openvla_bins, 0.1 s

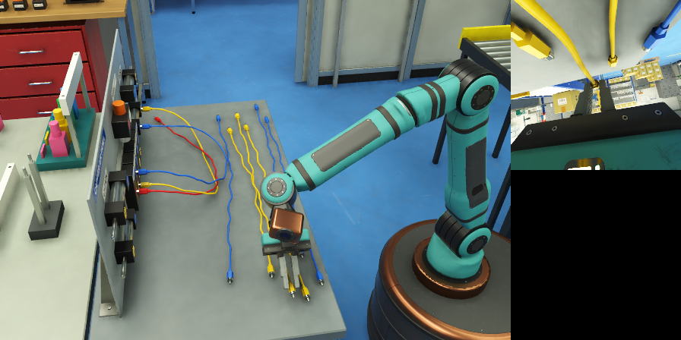R 83 265 1144, 11 95 -30, 99 -9 10, 14. Camera 1803, 0 -79 -61

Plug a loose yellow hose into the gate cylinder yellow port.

124 118 123 128 140 136 0
